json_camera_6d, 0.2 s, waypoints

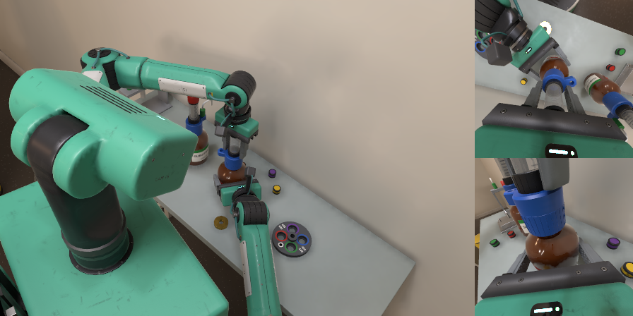R -16 55 1191, -25 -44 86, 97 -14 21, 89. L -8 -24 1105, -5 68 73, -80 -46 37, 46. Base. Camera 1768, 6 -68 -73
{"right": {"position": [-0.016, 0.055, 1.191], "rotation": [-0.027, -0.889, -0.457, 0.967, -0.140, 0.214], "gripper": 0.089}, "left": {"position": [-0.008, -0.024, 1.105], "rotation": [-0.591, 0.567, -0.574, -0.805, -0.461, 0.373], "gripper": 0.046}, "base": [0.000, 0.000, 0.000]}

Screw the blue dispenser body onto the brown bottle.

{"right": {"position": [-0.016, 0.055, 1.190], "rotation": [-0.029, -0.891, -0.452, 0.965, -0.143, 0.219], "gripper": 0.079}, "left": {"position": [-0.007, -0.023, 1.105], "rotation": [-0.171, 0.713, -0.680, -0.984, -0.162, 0.077], "gripper": 0.046}, "base": [0.000, 0.000, 0.000]}
